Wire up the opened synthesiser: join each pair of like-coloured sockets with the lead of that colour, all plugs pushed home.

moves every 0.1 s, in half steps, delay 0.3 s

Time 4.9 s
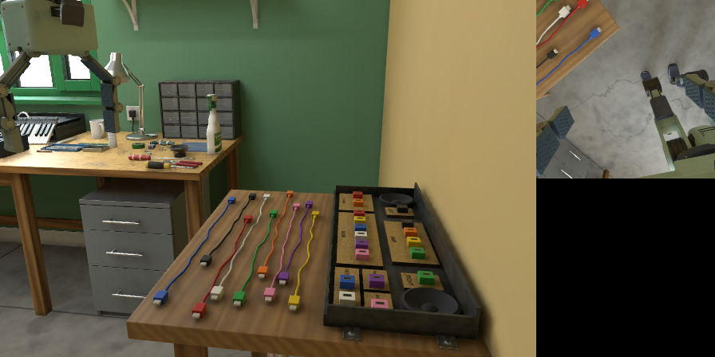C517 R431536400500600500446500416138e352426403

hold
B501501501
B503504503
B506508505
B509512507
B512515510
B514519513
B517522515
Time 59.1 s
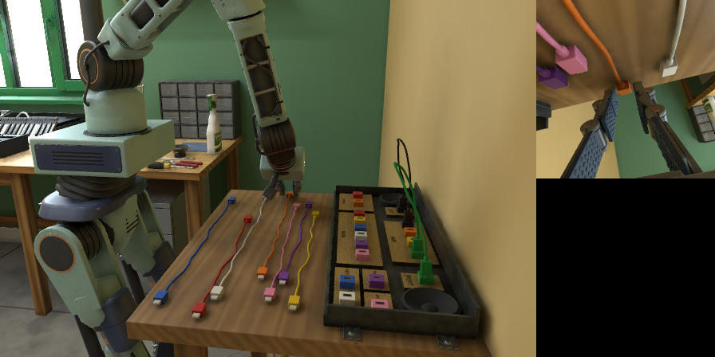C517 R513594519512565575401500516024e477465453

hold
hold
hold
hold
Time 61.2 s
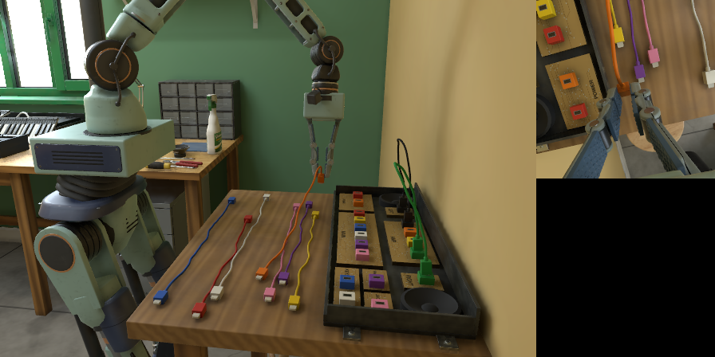C517 R535577507495597475401499516015e472448521

R561520476462500503500
R556522481478500503500
R545516488
R526506495
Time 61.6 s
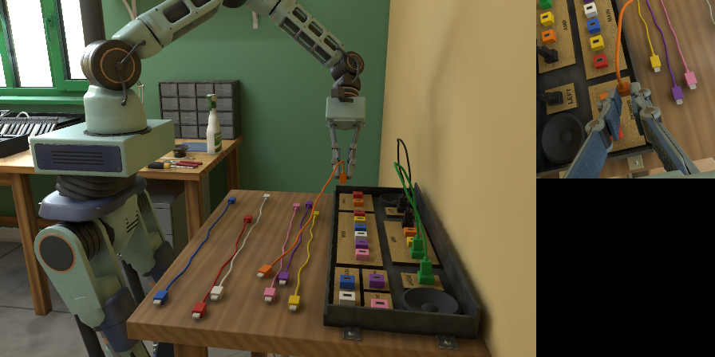C517 R547577501490579440401501517015e481467539

R508502499502498498500
hold
hold
R498512500
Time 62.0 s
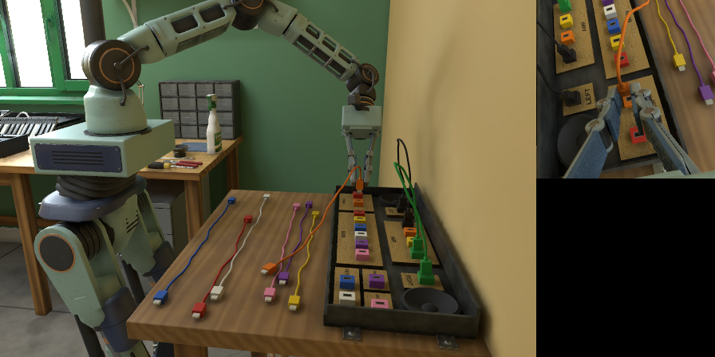C517 R555579499489575435401500517015e488480540

R498522500
R498524500498500500500
R500518500
R500516500
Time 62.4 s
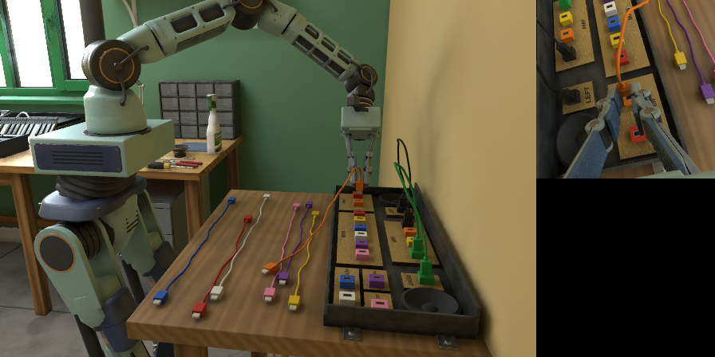C517 R555581499490576435401501516015e488480540

R500514500
R500514502
R500518502
R500522500
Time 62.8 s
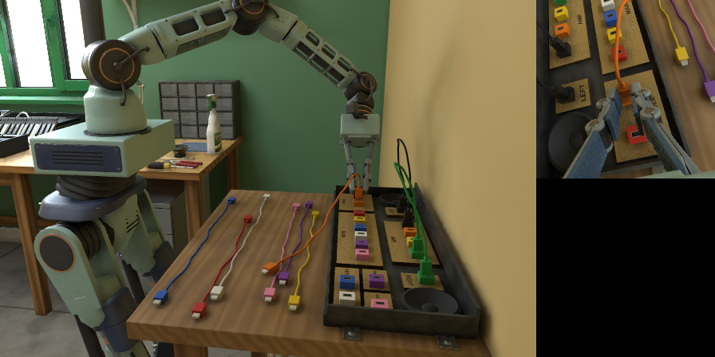C517 R555585499490575434401501516015e489483541

R500528500
R500530500504500501500
R500534500
R500528500
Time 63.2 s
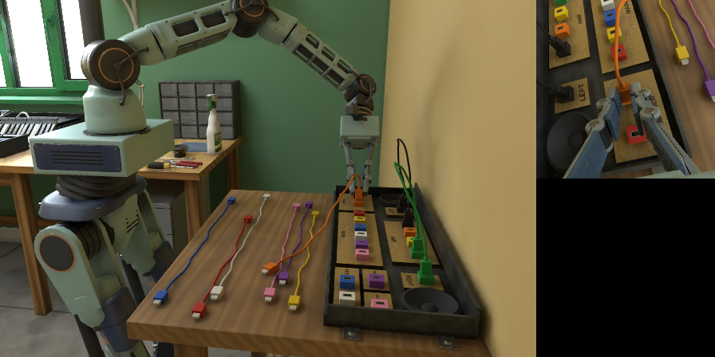C517 R555586499490574433401502516015e489485541

hold
hold
R500522500
R500514500
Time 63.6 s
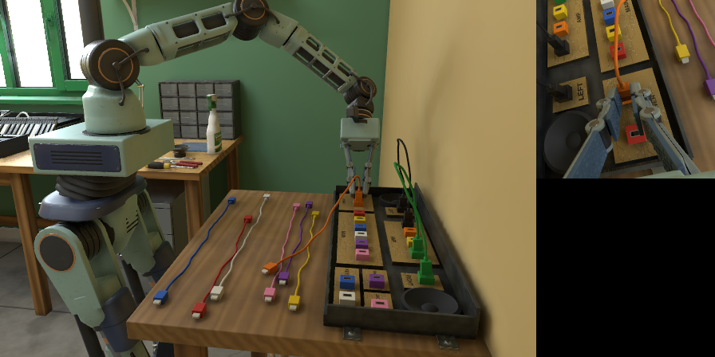C517 R555587499490573433401501516015e490487541

R500508500
R500502500504500499510
R500502500504500499509
hold
hold
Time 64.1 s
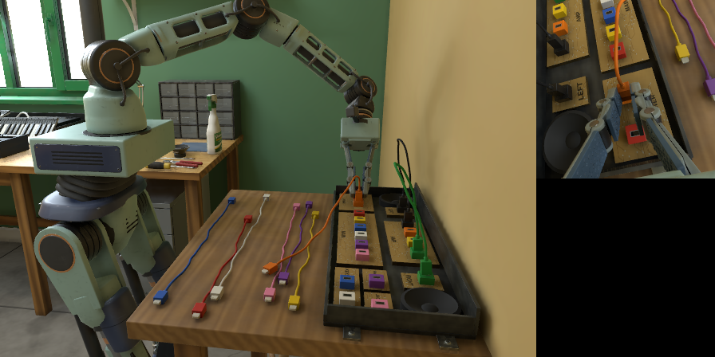C517 R555587499490574434401501516015e489486541

R500496500
R501484504499498496500
R499468508499496490500
R498460512498494488500
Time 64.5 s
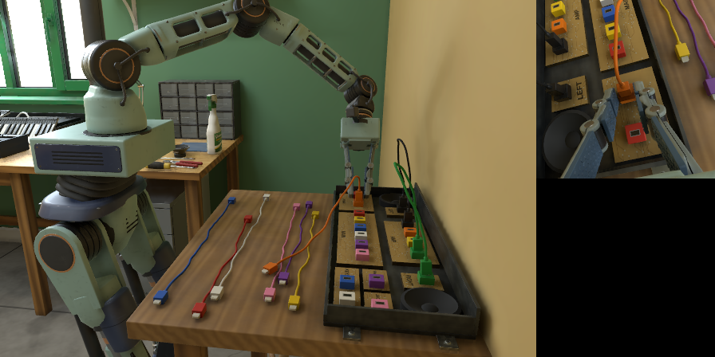C517 R555587499490575435401501516024e489485541

R496460515498492484500
R488460516496482472500
R474458521497470462500
R450466522498466470500
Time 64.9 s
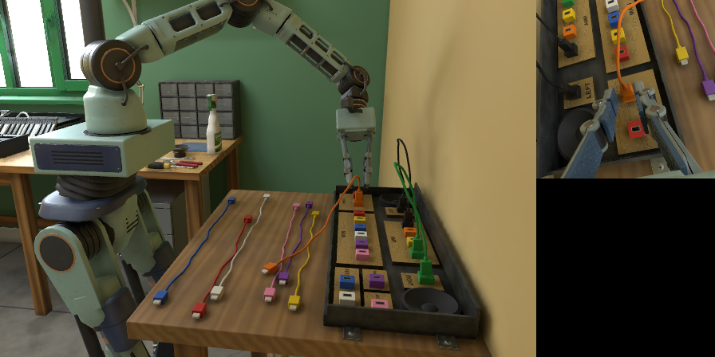C517 R554580501497575434401508513024e485479543

R430476521500466484500
R419484514498466500500
R416486509494464517500
R441488495485458542500
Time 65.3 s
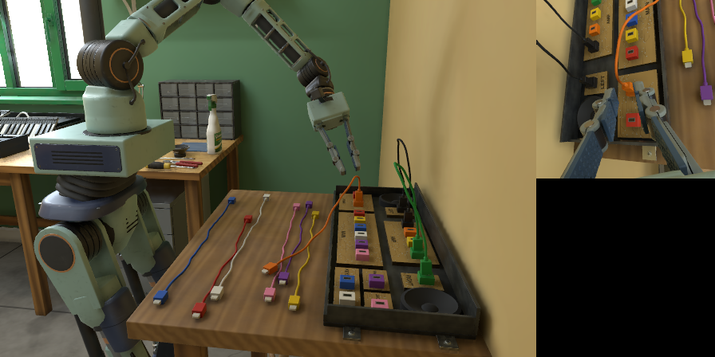C517 R547572505528572436405530492024e466463553

R468488484478454563500
R485490476477452575500
R491488475480450579500
R493488475486450578500
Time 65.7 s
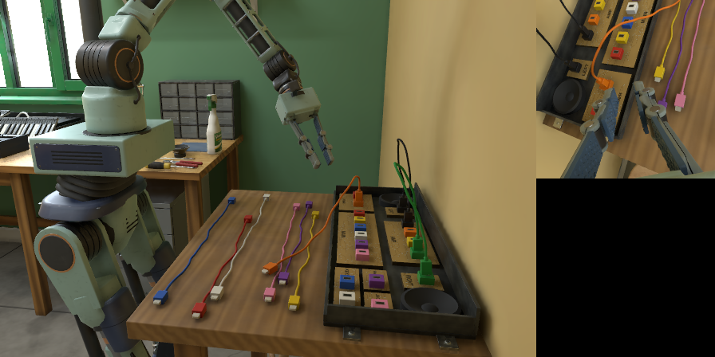C517 R532569506532574441408510462024e451452553

R493490475490450578500
R491490475494448579500
R491490475498448579500
R491490477502448578500
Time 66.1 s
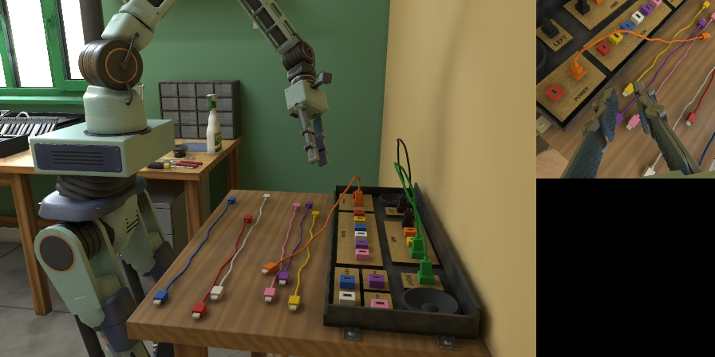C517 R530567501510579439438457434024e462447538

R491492477506450578500
R491492475510450579500
R491492475514450579500
R491490475518450580500
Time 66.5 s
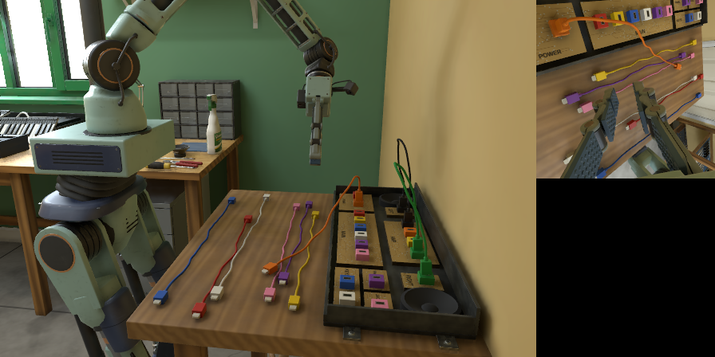C517 R528565496487577438500437422024e472450527

R491490477522454578500
R491490477525458573500
R494492481524464563500
R497496488515480536500
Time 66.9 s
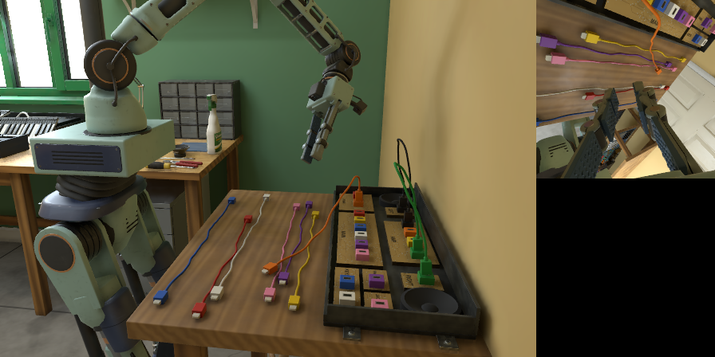C517 R526562491466571438559465427024e482456519

hold
hold
R498500500498500500500
R500500500
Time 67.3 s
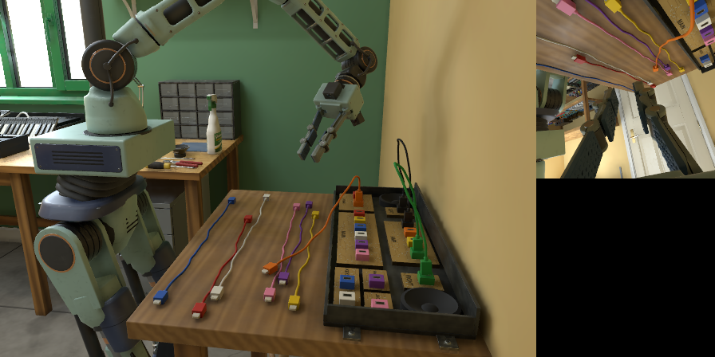C517 R525561488453564440579501439024e488463514

hold
hold
B500497500
B499492500
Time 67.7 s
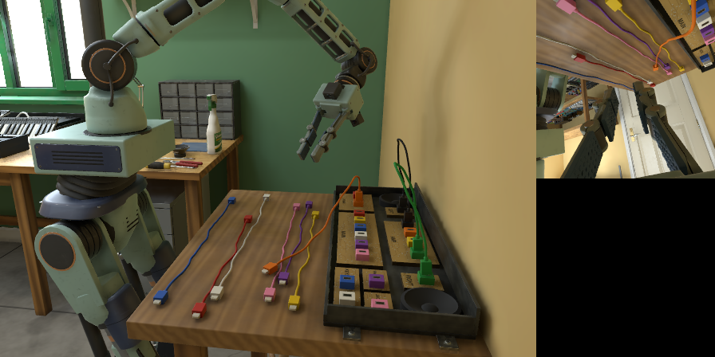C517 R524561488453564439579501439024e489464514

B498487500
B498482500
B498477500
B497472500
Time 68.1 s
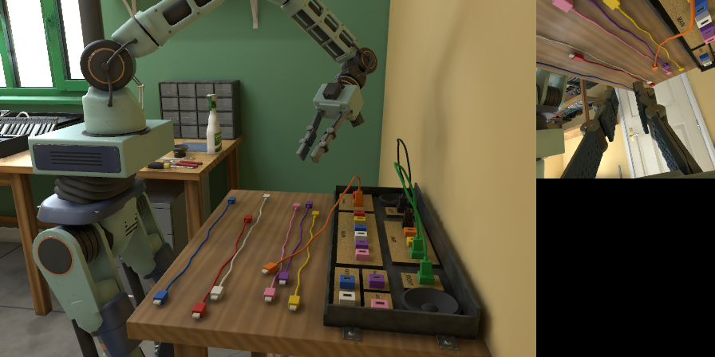C517 R524561486453564439579500439024e488464512

B496469500
B496467500
B496466500
B496464500
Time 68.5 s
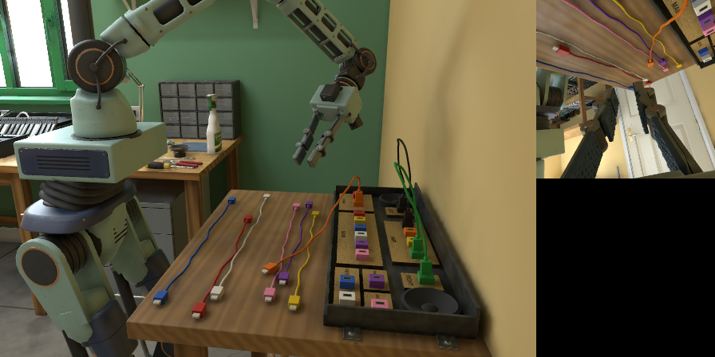C517 R521561476453564439579500439024e486464503

B496464500
B496464500
B496466500
B496468500
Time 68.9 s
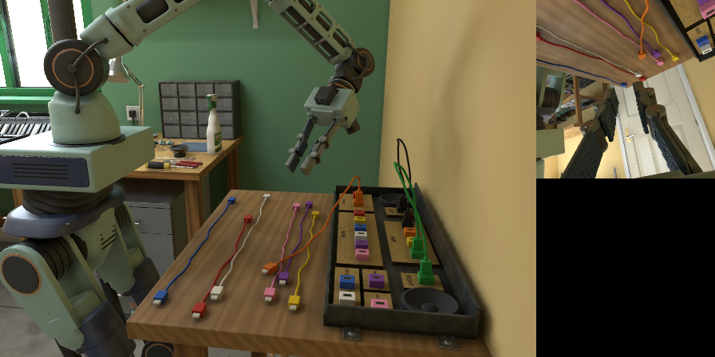C517 R516561461453564439579500439024e481464489

B496471500
B497474500
B497479500
B498483500
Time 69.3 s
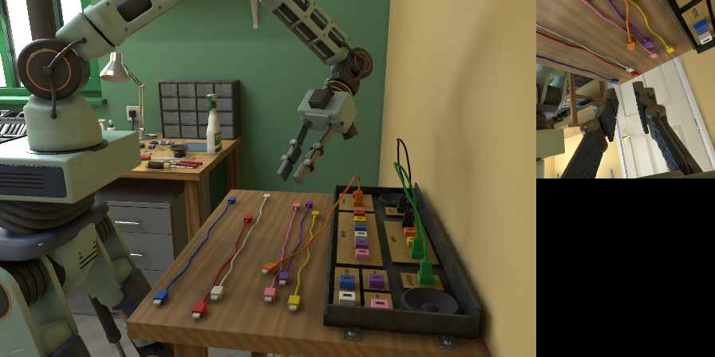C517 R512561446453564439579500439024e477464474

B499488500
B499494500
hold
hold
